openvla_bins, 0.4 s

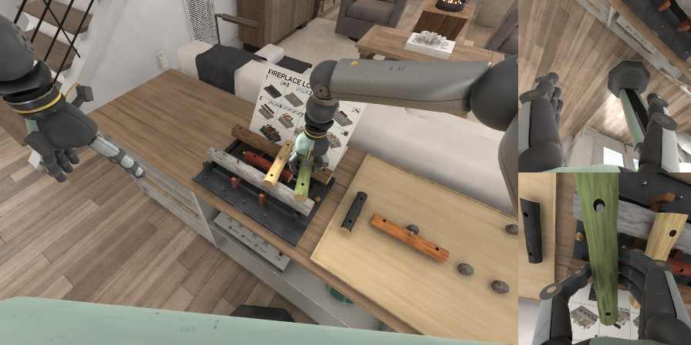R 152 -17 722, 0 60 80, -97 -21 16, 32, tips 0 -25 144, 23 25 146, 0 25 147, -23 25 146. L -315 -7 444, 0 61 80, 100 7 -5, 126, tips 0 76 145, 23 -74 147, 0 -74 147, -23 -74 147. Base. Camera 732, 0 -60 -80

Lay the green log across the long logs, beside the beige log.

121 128 140 128 131 132 35 128 128 128 128 128 128 128 128 128 128 128 128 128 128 128 128 128 128 255 128 128 128 128 128 128 128 128 128 128 128 128 128 128 128
